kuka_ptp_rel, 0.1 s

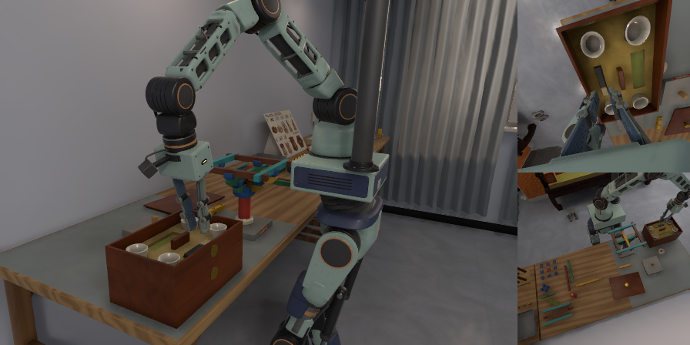R joints -55 46 26 88 -24 67 -1, 196 459 968, 0 -26 -97, 100 1 0, 24. Torso joints 428. Base. Camera -245 1054 1273, 43 -87 -25, -89 -45 3

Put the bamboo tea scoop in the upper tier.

PTP_REL {A1 0.07, A2 -0.29, A3 0.09, A4 -0.11, A5 0.14, A6 0.38, A7 -0.14}
